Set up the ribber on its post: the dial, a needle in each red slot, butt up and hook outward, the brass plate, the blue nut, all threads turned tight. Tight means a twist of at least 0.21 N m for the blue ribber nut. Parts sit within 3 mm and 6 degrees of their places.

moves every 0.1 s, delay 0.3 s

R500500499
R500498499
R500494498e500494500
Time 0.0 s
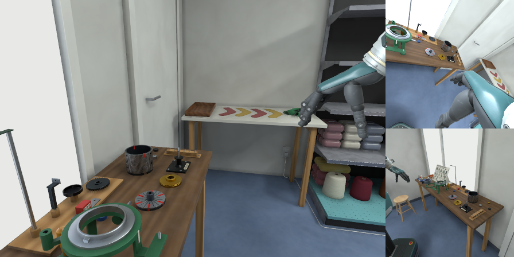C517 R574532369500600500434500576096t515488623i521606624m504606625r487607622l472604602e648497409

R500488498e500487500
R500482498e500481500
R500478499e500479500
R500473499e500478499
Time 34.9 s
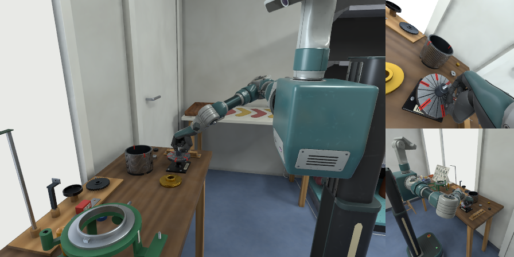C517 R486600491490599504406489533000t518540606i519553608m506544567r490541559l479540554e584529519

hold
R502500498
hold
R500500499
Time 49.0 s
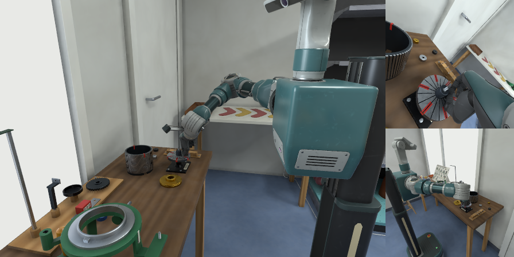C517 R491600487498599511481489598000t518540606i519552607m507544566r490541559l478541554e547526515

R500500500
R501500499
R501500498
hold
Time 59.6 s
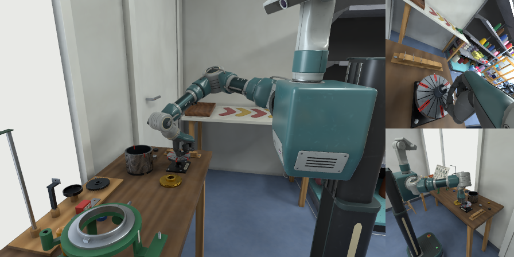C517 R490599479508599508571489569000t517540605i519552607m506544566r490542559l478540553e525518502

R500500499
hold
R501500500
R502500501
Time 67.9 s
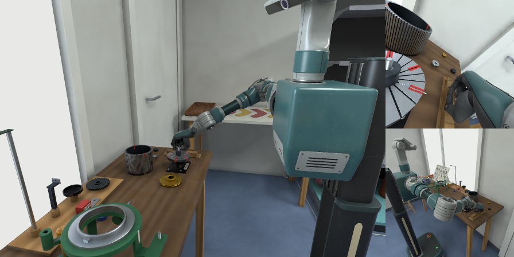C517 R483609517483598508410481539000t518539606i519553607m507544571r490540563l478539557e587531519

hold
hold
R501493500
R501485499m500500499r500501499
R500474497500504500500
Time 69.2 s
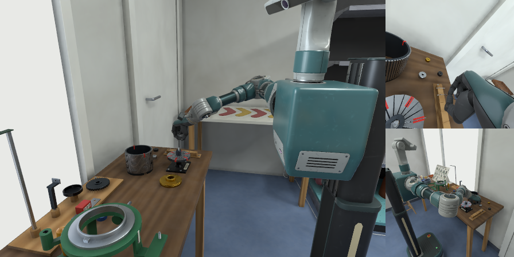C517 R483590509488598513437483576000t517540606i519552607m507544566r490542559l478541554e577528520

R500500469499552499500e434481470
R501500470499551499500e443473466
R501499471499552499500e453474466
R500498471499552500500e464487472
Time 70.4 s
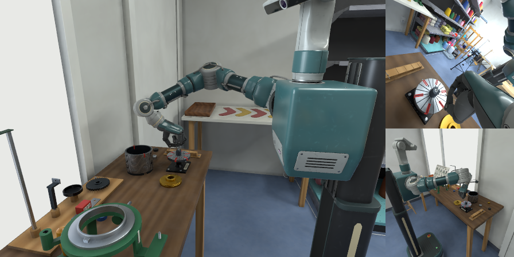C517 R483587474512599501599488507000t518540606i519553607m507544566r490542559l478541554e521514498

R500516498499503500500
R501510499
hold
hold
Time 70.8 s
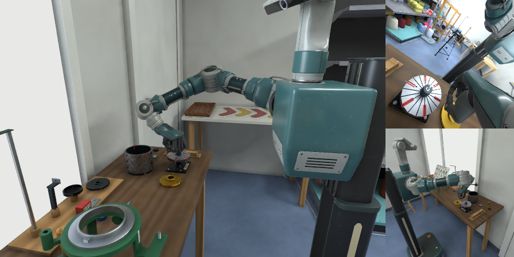C517 R483592469511599498596489475000t518540606i519553608m507544566r490542559l478541554e522517499

hold
hold
hold
hold
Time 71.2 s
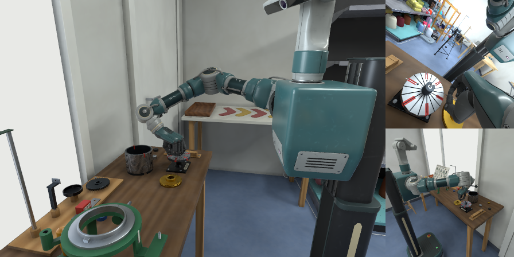C517 R483595469511599497596488475000t518540606i519553608m507544566r490542559l478541554e521519499

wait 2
R501501502501501500500
R501503507501502500500
R501506514500504500500
R501508517500505501500
R500507513
R500505506501502500500
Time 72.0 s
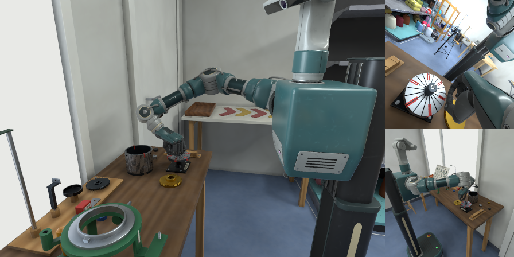C517 R483596471511599497596489473000t518540606i519553608m507544566r490542559l478541554e522519499

R501503501
R501502499
hold
R500500499
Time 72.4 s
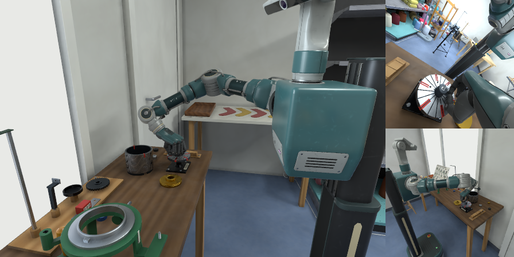C517 R483599476511599497594489468000t518540606i519553608m507544566r490542559l478541554e523521501

R501500499
R502500499
R503500499
R503500498
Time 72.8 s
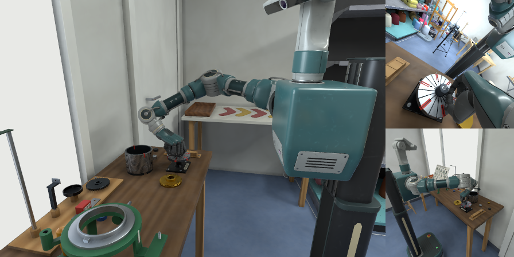C517 R483599476511599497594489468000t518540606i519553608m507544566r490542559l478541554e523521501

hold
R500500499
hold
R499500499
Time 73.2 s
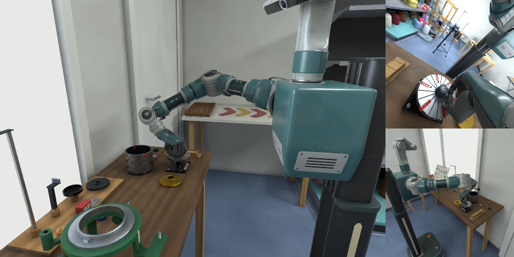C517 R483600476511599497594489468000t518540606i519553608m507544566r490542559l478541554e524521501

R500500499
R502500499
R503500499
hold
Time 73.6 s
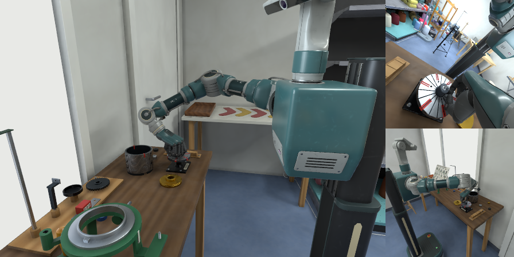C517 R483600476511599497594489468000t518540606i519553608m507544566r490542559l478541554e523522501

hold
R500500499
hold
R500500499
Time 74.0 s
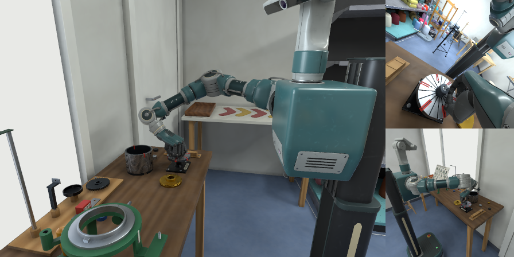C517 R483600476511599497594489468000t518540606i519553608m507544566r490542559l478541554e524522501

hold
hold
R501501499
hold
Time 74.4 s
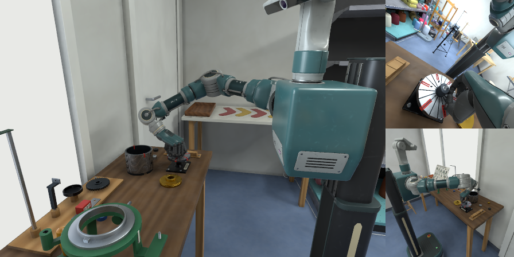C517 R483600476511599497594489468000t518540606i519553608m507544566r490542559l478541554e523522501

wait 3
Rt500501500i500499500
R501500499t500500501i500499500
Rt500499500i500501500
Rt500498500i500502500
Rt500497500i500502500
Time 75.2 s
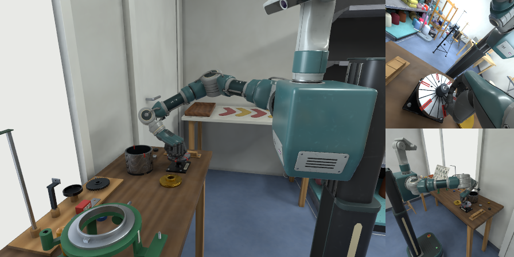C517 R483600476511599497594489468000t518540605i519553607m507544566r490542559l478541554e523522501

Rt500498500
Ri500501500
Rt500498501
R501496499
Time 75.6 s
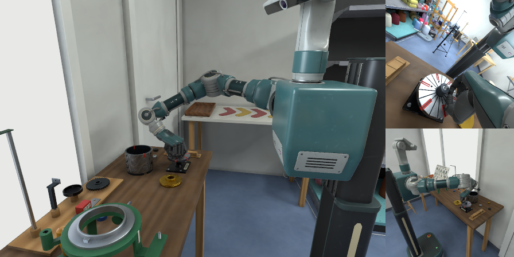C517 R483600476511599497594489468000t518539605i519555607m507544566r490542559l478541554e523522501

R501490499
R501480500i499501500m500500502r500500501l500500501
R501469500500499500500t500501500m500500505r500500502l501499503
R500467502500492500500t500500501i500501500m500500506l501498503e503483499
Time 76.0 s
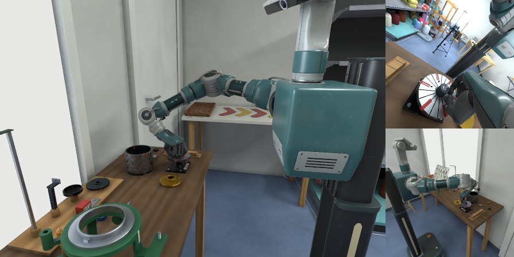C517 R483600476511599497594489468000t518538605i519555607m507544566r490542559l478541554e523522501

R500474507500481500500m500500505r500500502l501498503
R499486513500470499500i500501500r500500502l500500502
R498495518501460498500m500500502r500500502l500500502
R498499521501454498500r500500502
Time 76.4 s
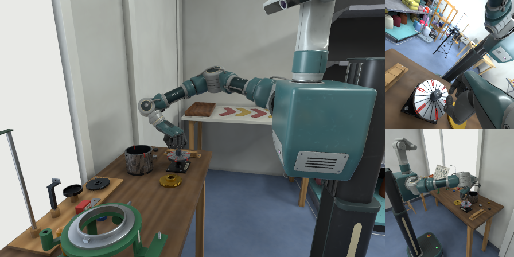C517 R483589477510599497595489472000t518537606i519557607m507544571r490541561l479540556e525517502

R498499522501451499500r500500502l500500501e502490499
R499499523501450499500e509487504
R499499523502450499500r500499501e516487509
R499499523502451499500r500499501
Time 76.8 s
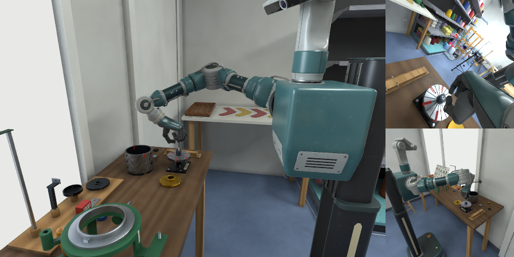C517 R482586485512599503596487524000t518537607i519557608m507544574r490541563l479539559e523514499

R499499523502451500500
R499500523501451500500
R500500523501450500500r500500501e552512530
R499500523501450500500e564534534
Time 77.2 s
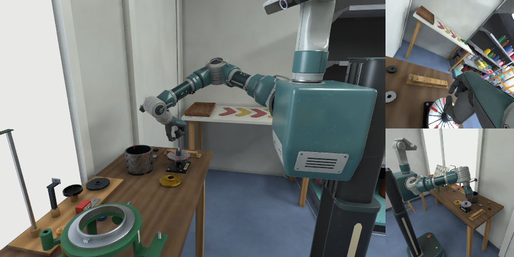C517 R482586495508599512557485581000t518537607i519558608m507544574r490541565l478539559e529509503

R500500524502451501500e576543532
R500505525502451502500e580541522
R500514525502451502500
R499527523501452502500
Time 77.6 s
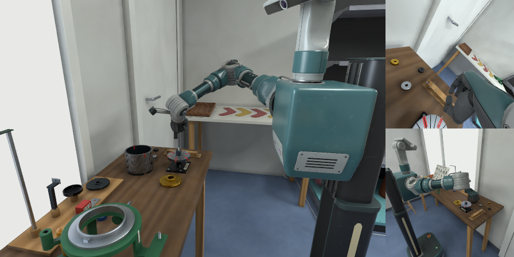C517 R481586505499599515489485598000t518537607i519558608m507544574r490540566l478539559e550514514

R499538522501456502500
R500538518501465502500
R501527511500478502500
R501514505499490502500
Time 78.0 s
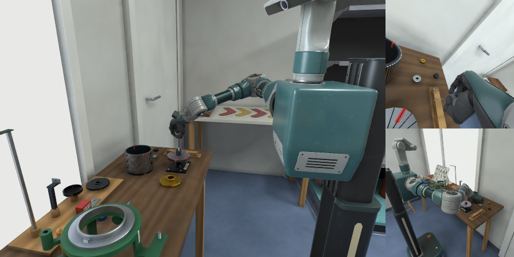C517 R480592515488598513429483568000t518537607i519558608m507544574r490540566l478539559e579528520

R501505501499497501500
hold
hold
hold
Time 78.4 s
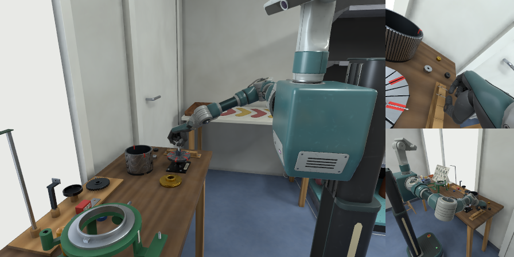C517 R479604521483598508410481539000t518537607i519558608m507544574r490540566l478539559e587531519

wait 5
R498502496
R496505494500499500500
R494509492
R494512492
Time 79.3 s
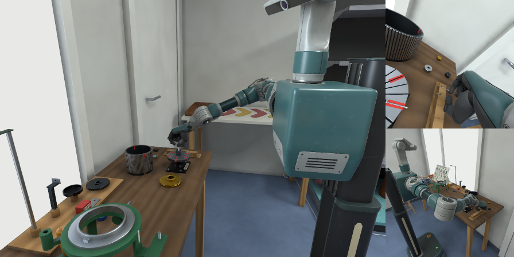C517 R479604521482598508410481539000t518537607i519558608m507544574r490540566l478539559e587531519

R496511494
R499507498
R501502499
hold
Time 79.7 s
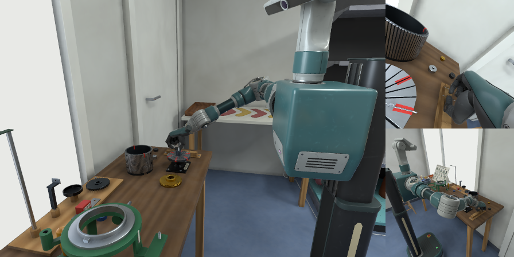C517 R477608518483598508410481538000t518537607i519558608m507544574r490540566l478539559e582530520

Rt499499500
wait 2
Rt500503501i501495501
R501501500
Rt500503501i500495500
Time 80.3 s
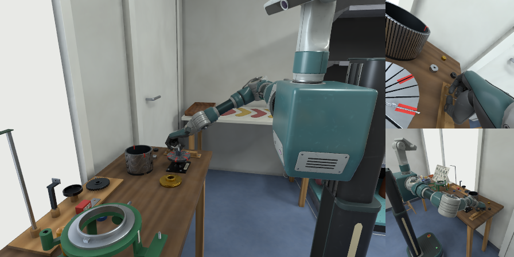C517 R476609518482598508410481538000t518538606i519558608m507544574r490540566l478539559e580530520

R501501499t500499500i500499499
Rt500501499i500497498m500500499r500500499
Rm500500497r500500497l501500497
Rt500502499
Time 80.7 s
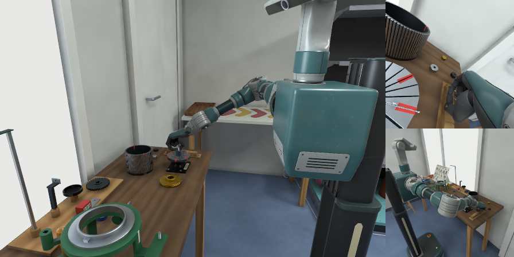C517 R477609518482598508410481538000t518540606i519553609m507544574r490540566l478539559e580530520

Rm500500497r500500497
R501500499m500500497r500500497l500500498
R501494499m500500497r500500497l500501498
R501487499m500500497
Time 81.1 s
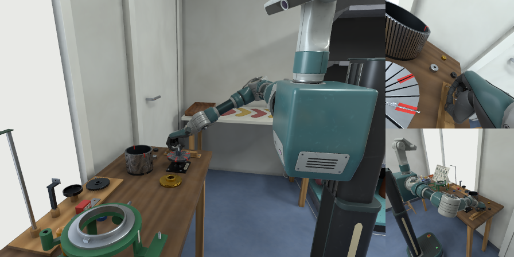C517 R477610518483598507410481538000t517540605i519553608m507544571r490540563l479539557e580530520

R500475499500501500500
R501468498500503500500r500501499l500501499
R500467494500512500500
R499471490500522499500
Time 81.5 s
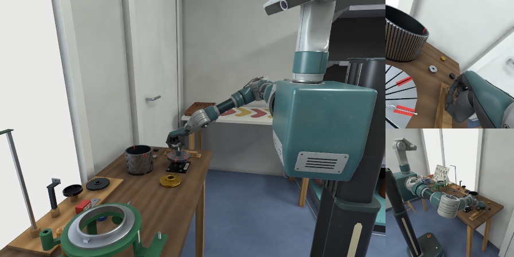C517 R477606518483598507410481538000t517540605i519553608m507544568r490540561l479540555e582530520

R497481486500535499500
R497491483500544499500
R497498481500548500500e433496494
R497500481499549500500e430497487
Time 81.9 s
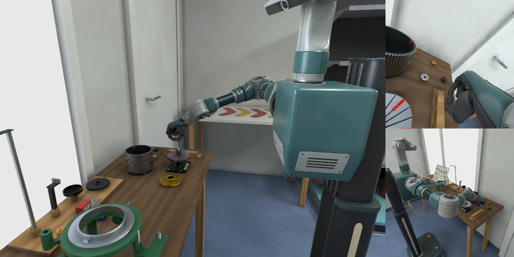C517 R476594516485598511420482558000t517540605i519553608m507544567r490541560l479541554e582529520

R498501482499550499500e430495481
R497498482500550499500
R498500481499550499500e440498473
R498501482499550499500e446488470
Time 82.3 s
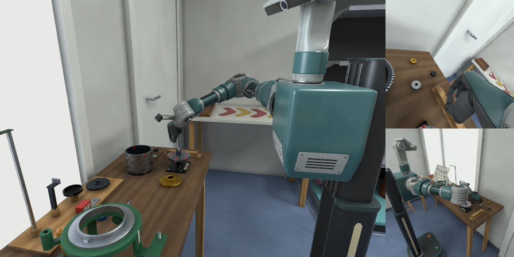C517 R475593509495599516475483595000t517540605i519553608m507544567r490541560l479541554e557526518

R498500483499550499500e450482467
R497499483500550500500e460484469
R498499483500550501500e468496474
R498499483500550501500e475501478
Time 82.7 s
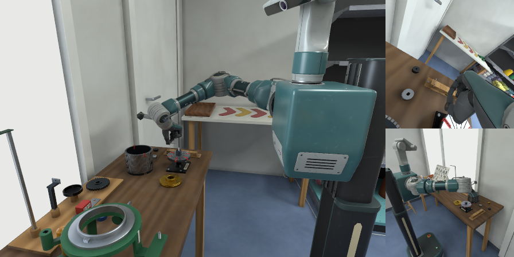C517 R474593502507599514543485589000t517540605i519553608m507544567r490541560l479541554e533523507

R499500484499549500500e482508484
R498499484499549501500e489512491
R499499484499549501500
R500499483499549501500
